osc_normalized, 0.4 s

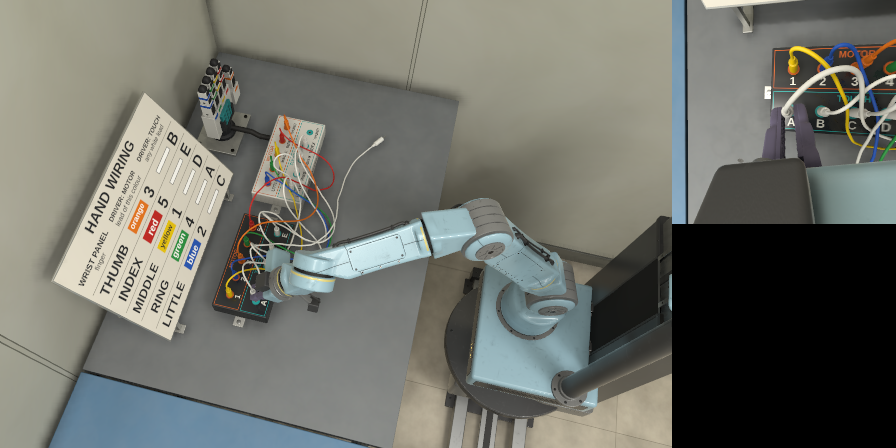R 708 227 97, 63 13 -77, 19 -98 0, 10. Base. Camera 468 594 1296, 9 -43 -90, -97 -23 1

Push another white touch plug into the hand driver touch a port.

[0.006, 0.001, -0.059, -0.001, -0.006, 0.011, 0.99, 0.000, 0.000, 0.000]
